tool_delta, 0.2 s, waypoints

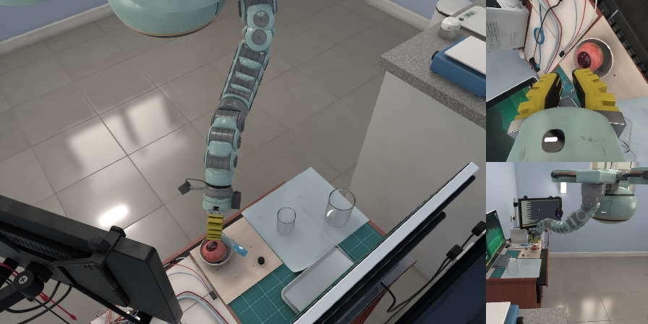R -101 824 450, -12 79 -61, -1 61 79, 16. Camera 1711, -3 77 63, 100 4 0

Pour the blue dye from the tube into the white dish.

R500500500500500500496
